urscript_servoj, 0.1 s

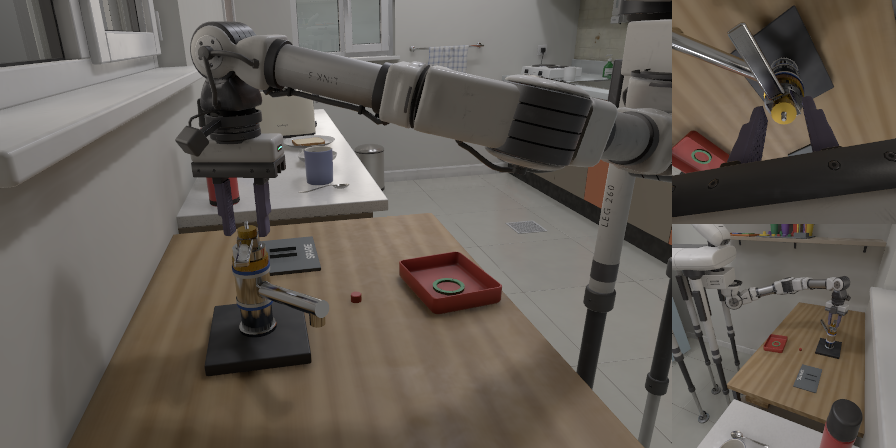R joints -15 102 82 62 83 103 79, 845 -179 176, 0 0 -100, 79 -61 0, 38. Torso joints 614. Base. Camera 1010 450 413, -40 -85 -35, -90 44 -5
servoj([-0.2699, 1.7834, 1.4284, 1.0896, 1.4468, 1.7939, 1.3749])
rq_move(167)
set_torso([0.614])
set_base([0.000, 0.000, 0.0000])

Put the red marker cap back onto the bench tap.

servoj([-0.2687, 1.7861, 1.4269, 1.0865, 1.4456, 1.7966, 1.3781])
set_base([0.000, 0.000, -0.0001])
